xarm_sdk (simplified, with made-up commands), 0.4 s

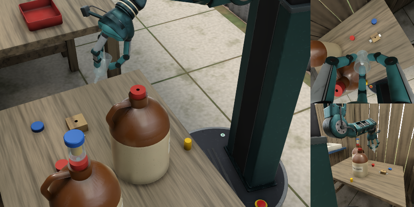R 445 35 324, 41 2 -91, -70 -63 -34, 31, tips 0 -23 152, 20 12 151, -21 12 152. Base. Camera 554 992 1016, -19 -72 -67, -96 27 -1
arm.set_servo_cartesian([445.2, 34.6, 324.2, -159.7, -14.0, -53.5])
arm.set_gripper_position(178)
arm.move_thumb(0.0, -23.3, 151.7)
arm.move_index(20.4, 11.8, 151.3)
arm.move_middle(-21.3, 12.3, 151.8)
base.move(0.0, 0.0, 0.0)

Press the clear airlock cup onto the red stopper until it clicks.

arm.set_servo_cartesian([413.4, 85.8, 367.8, -170.0, -10.3, -36.5])
arm.set_gripper_position(90)
arm.move_thumb(0.0, 6.8, 134.7)
arm.move_index(-13.7, -8.3, 126.3)
arm.move_middle(13.7, -10.7, 124.8)
